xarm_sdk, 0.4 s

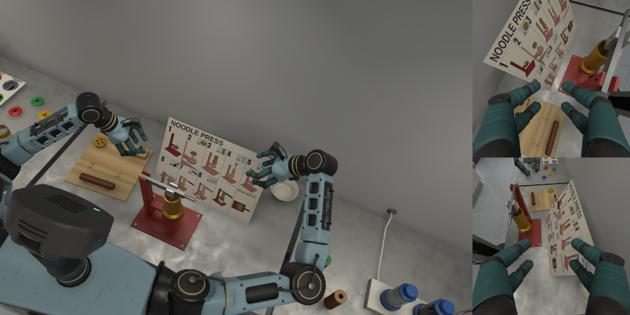R 504 -333 380, 18 69 -71, 97 -26 0, 58, tips 19 -37 131, 19 37 131, -19 38 131, -19 -37 131. L 521 65 311, 18 -49 -86, -97 -22 -8, 31, tips 19 24 131, 19 -24 131, -19 -24 131, -19 24 131. Base. Camera -96 -274 1281, 57 1 -82, 21 -97 13
right.set_servo_cartesian([503.8, -332.8, 379.8, -179.7, -45.1, 75.0])
right.set_gripper_position(441)
right.move_thumb(18.9, -36.7, 131.1)
right.move_index(18.6, 37.4, 131.0)
right.move_middle(-18.6, 37.6, 131.1)
right.move_ring(-18.6, -37.3, 130.7)
left.set_servo_cartesian([521.1, 64.9, 310.8, -174.7, -30.8, -79.8])
left.set_gripper_position(237)
left.move_thumb(18.5, 23.6, 131.4)
left.move_index(18.6, -23.7, 131.0)
left.move_middle(-18.6, -24.4, 131.4)
left.move_ring(-18.6, 23.9, 131.4)
base.move(0.0, 0.0, 0.0)

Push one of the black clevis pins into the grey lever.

right.set_servo_cartesian([503.7, -332.2, 380.0, -179.7, -45.0, 75.0])
right.set_gripper_position(442)
right.move_thumb(18.8, -37.5, 131.1)
right.move_index(18.6, 37.1, 131.0)
right.move_middle(-18.6, 37.8, 131.1)
right.move_ring(-18.6, -37.5, 130.7)
left.set_servo_cartesian([591.2, 129.7, 243.1, -173.5, -41.1, -64.0])
left.set_gripper_position(233)
left.move_index(18.6, -23.8, 131.0)
left.move_ring(-18.6, 24.0, 131.3)
base.move(-0.1, -0.1, 0.0)
